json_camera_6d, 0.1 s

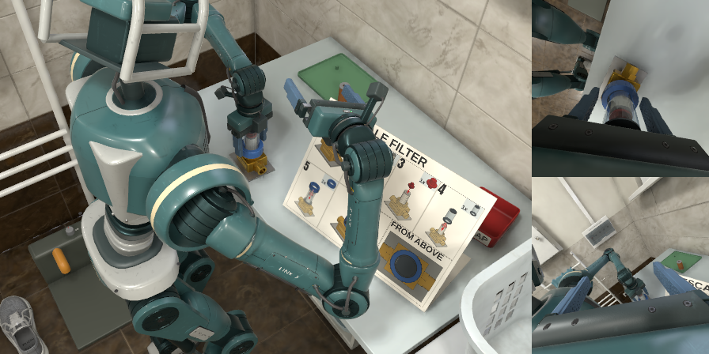R 97 -159 1038, -30 -64 70, 91 3 41, 110. L -39 -86 1469, 0 65 76, 72 -53 45, 72. Base. Camera 1134, 0 -65 -76
{"right": {"position": [0.097, -0.159, 1.038], "rotation": [0.284, -0.765, -0.579, 0.911, 0.026, 0.413], "gripper": 0.110}, "left": {"position": [-0.039, -0.086, 1.469], "rotation": [-0.694, -0.549, 0.465, 0.720, -0.528, 0.451], "gripper": 0.072}, "base": [0.000, 0.000, 0.000]}

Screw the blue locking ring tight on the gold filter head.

{"right": {"position": [0.097, -0.159, 1.038], "rotation": [0.284, -0.765, -0.579, 0.910, 0.025, 0.413], "gripper": 0.110}, "left": {"position": [-0.039, -0.085, 1.468], "rotation": [-0.819, -0.430, 0.380, 0.574, -0.630, 0.523], "gripper": 0.072}, "base": [0.000, 0.000, 0.000]}
